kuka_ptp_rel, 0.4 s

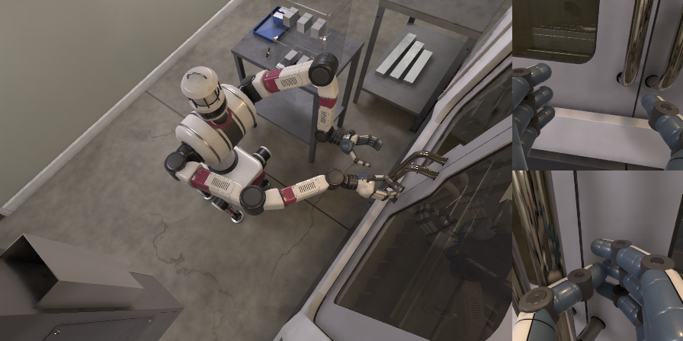R joints 114 -7 89 51 6 30 -5, 896 195 990, 87 48 -10, 48 -88 0, 0, tips 0 0 139, 23 3 146, 0 11 148, -23 3 146. L joints 152 22 2 120 -10 82 77, 747 333 893, 99 11 -3, 11 -99 0, 85, tips 0 52 145, 23 -51 147, 0 -51 147, -23 -50 147. Torso joints 71. Camera 840 -355 2054, -36 25 -90, 77 63 -13

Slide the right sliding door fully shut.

R: PTP_REL {A1 0.05, A2 1.53, A3 0.10, A4 3.03, A5 -0.31, A6 1.49, A7 0.28}
L: PTP_REL {A1 0.13, A2 -0.05, A3 0.01, A4 0.19, A5 0.07, A6 0.12, A7 -0.08}
L: GRIP(85.4)
